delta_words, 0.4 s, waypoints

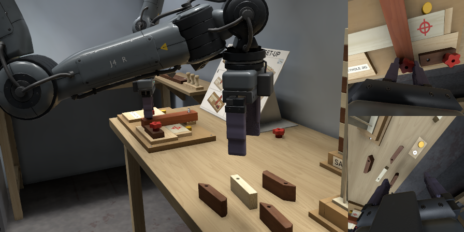R 110 223 636, 0 100 0, -41 0 -91, 94. L -108 340 1296, 0 100 0, -4 0 -100, 36. Base. Camera 1222, -2 27 96, 100 6 0

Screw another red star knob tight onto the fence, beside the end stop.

R right 0 L right 0 cw 35 close 36 B500500500
